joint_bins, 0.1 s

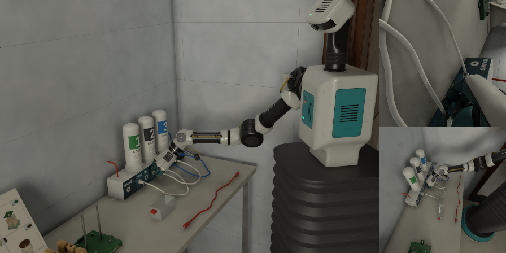R joints 25 31 61 48 -49 -93, 563 -501 851, 42 -48 -77, 58 80 -18, 0, tips 19 36 105, 20 55 107, 7 44 68, -10 41 60, -22 40 55. Torso joints 435. Base. Camera 561 1135 1646, -9 -94 -33, -99 11 -4

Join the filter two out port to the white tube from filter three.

129 128 126 128 128 127 0 128 129 127 128 127 127 128 128 127 127 128 127 128 128 128 128 128 128 128
